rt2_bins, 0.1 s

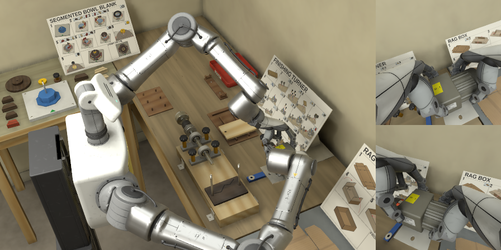R 667 -100 211, -7 42 -91, 99 14 -1, 68, tips 12 9 134, 24 93 135, 6 92 135, -12 92 131. L 658 -29 233, 3 -34 -94, -99 -13 1, 73, tips 11 -6 134, 26 -96 136, 7 -96 135, -11 -46 60. Base. Camera 127 -1173 1492, 14 73 -66, 96 -26 -9

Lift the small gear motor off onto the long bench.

0 128 128 113 128 128 128 126 128 128 128 128 128 128 128 128 128 128 128 128 128 128 113 128 128 128 110 128 128 128 128 128 128 128 128 128 128 128 128 128 128 128
